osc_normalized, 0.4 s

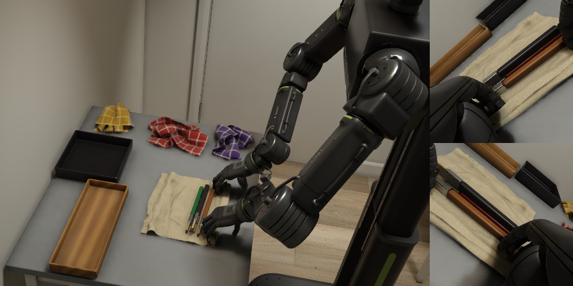R 340 -39 13, 1 9 -100, 100 -5 0, 57, tips 12 6 104, 18 73 105, 3 78 105, -11 74 102, -24 76 92. L 342 103 13, 0 -8 -100, -100 5 0, 57, tips 12 -6 105, 18 -73 106, 3 -78 105, -11 -74 103, -23 -74 92. Base. Camera 336 1093 1111, 5 -78 -63, -98 -15 11

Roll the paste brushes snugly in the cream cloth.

[-0.031, 0.001, -0.002, -0.003, -0.006, 0.000, -0.73, 0.000, -0.029, 0.000, 0.000, 0.024, 0.000, 0.001, 0.024, -0.002, 0.000, 0.033, 0.000, -0.001, 0.028, -0.014, -0.025, 0.002, -0.002, -0.003, -0.015, 0.000, -0.66, -0.001, 0.028, 0.000, 0.000, -0.026, 0.000, 0.000, -0.007, 0.006, 0.000, -0.026, 0.000, 0.000, -0.026, -0.010, 0.000, 0.000, 0.000]
